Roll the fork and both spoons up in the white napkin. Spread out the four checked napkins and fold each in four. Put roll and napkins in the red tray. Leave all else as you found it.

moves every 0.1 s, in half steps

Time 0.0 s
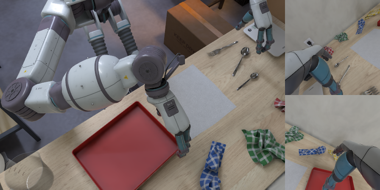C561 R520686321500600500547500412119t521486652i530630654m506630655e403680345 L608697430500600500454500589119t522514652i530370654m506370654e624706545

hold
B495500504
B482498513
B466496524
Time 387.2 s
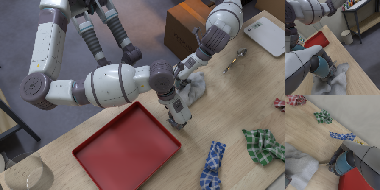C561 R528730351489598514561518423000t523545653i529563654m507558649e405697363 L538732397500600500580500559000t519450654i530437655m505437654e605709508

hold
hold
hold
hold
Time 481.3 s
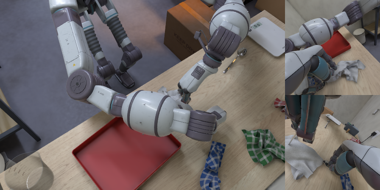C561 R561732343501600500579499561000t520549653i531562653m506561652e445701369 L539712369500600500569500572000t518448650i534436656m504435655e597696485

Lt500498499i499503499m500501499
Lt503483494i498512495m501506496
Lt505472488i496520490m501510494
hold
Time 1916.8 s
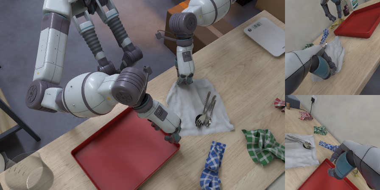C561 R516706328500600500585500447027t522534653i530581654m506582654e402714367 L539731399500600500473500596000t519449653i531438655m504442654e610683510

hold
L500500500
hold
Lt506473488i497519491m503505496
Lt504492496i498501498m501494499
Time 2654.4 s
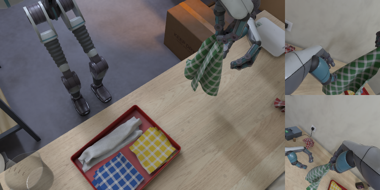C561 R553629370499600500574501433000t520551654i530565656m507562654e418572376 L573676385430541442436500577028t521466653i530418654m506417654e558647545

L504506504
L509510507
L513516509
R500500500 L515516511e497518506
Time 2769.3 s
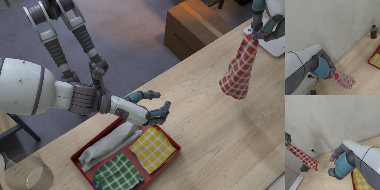C561 R512679343574541554558500419026t521535653i530581655m506581655e354610337 L574629370501600499461501592000t519448653i528438654m506434654e557607505

L410472494502504502500
L414476496502504502500e492478497
L422478497500504500500e492478499
L438484498e494484497
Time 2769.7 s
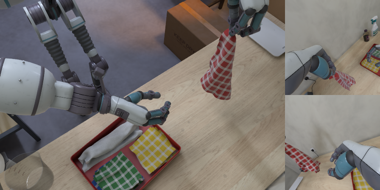C561 R512679343574541554558500419026t521535653i530581655m506581655e354610337 L557624370501600500464501593000t519448653i528438654m506434654e556603505

L454490498500502502500e496490496
L476494498
hold
hold
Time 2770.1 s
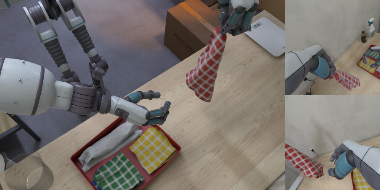C561 R512679343574541554558500419026t521535653i530581655m506581655e354609337 L552623369500600500464500593000t519448653i528438654m506434654e555602504

hold
hold
hold
hold
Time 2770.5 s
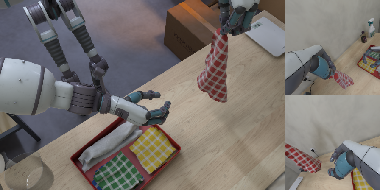C561 R512679343574541554558500419026t521535653i530581655m506581655e354609337 L552623369500600500464500593000t519448653i528438654m506434654e555602504

hold
hold
hold
hold
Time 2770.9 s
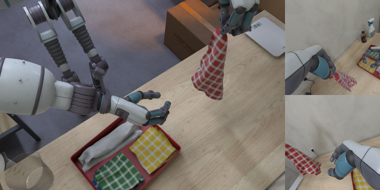C561 R512679343574541554558500419026t521535653i530581655m506581655e354609337 L552623369500600500464500593000t519448653i528438654m506434654e555602504

hold
hold
hold
hold
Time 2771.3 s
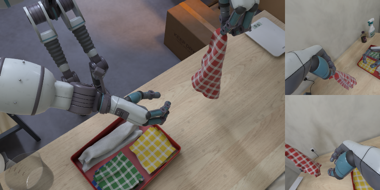C561 R512679343574541554558500419026t521535653i530581655m506581655e354609337 L552623369500600500464500593000t519448653i528438654m506434654e555602504

hold
hold
hold
hold
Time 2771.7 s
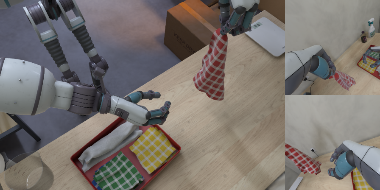C561 R512679343574541554558500419026t521535653i530581655m506581655e354609337 L552623369500600500464500593000t519448653i528438654m506434654e555602504

hold
hold
hold
hold
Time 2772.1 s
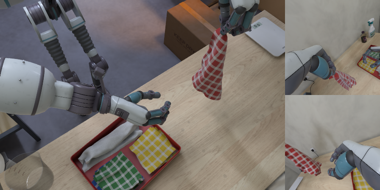C561 R512679343574541554558500419026t521535653i530581655m506581655e354609337 L552623369500600500464500593000t519448653i528438654m506434654e555602504

hold
hold
hold
hold
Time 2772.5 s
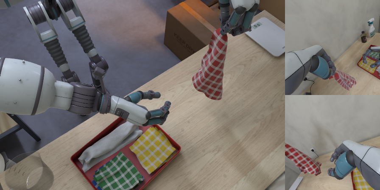C561 R512679343574541554558500419026t521535653i530581655m506581655e354609337 L552623369500600500464500593000t519448653i528438654m506434654e555602504

hold
hold
hold
hold
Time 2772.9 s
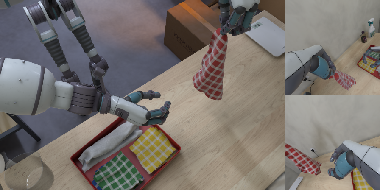C561 R512679343574541554558500419026t521535653i530581655m506581655e354609337 L552623369500600500464500593000t519448653i528438654m506434654e555602504

hold
hold
hold
hold
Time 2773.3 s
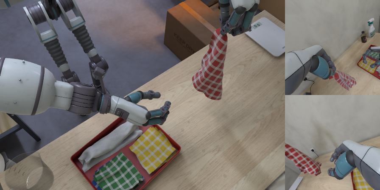C561 R512679343574541554558500419026t521535653i530581655m506581655e354609337 L552623369500600500464500593000t519448653i528438654m506434654e555602504

hold
hold
hold
hold
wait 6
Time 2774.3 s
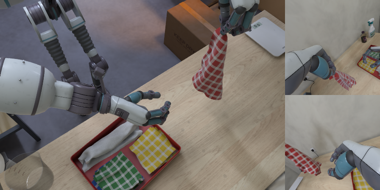C561 R512679343574541554558500419026t521535653i530581655m506581655e354609337 L552623369500600500464500593000t519448653i528438654m506434654e555602504

hold
hold
hold
hold
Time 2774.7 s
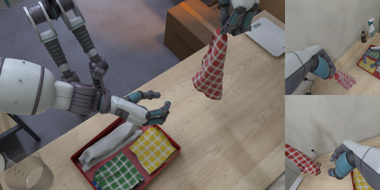C561 R512679343574541554558500419026t521535653i530581655m506581655e354609337 L552623369500600500464500593000t519448653i528438654m506434654e555602504

hold
hold
hold
hold
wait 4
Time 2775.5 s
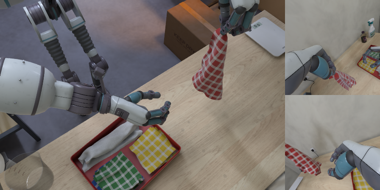C561 R512679343574541554558500419026t521535653i530581655m506581655e354609337 L552623369500600500464500593000t519448652i528438654m506434654e555602504

hold
hold
hold
hold
